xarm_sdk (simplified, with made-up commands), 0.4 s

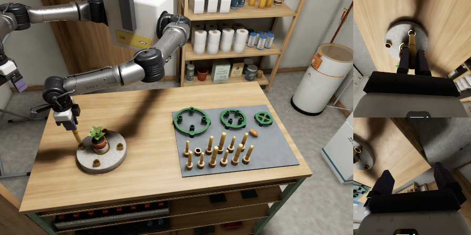R 619 -234 281, 0 0 -100, 0 -100 0, 94. L 639 44 193, 0 0 -100, -86 -52 0, 17. Base. Camera 1030 642 882, -63 -26 -73, -40 92 2
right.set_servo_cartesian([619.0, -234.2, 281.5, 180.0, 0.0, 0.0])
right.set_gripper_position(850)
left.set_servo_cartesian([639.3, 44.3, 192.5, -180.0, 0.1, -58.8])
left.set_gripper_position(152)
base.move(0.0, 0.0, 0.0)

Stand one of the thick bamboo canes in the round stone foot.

right.set_servo_cartesian([619.1, -234.2, 281.2, 180.0, 0.0, 0.0])
left.set_servo_cartesian([639.4, 44.7, 178.3, -179.9, 0.0, -58.8])
left.set_gripper_position(0)
base.move(-0.1, 0.2, 0.0)
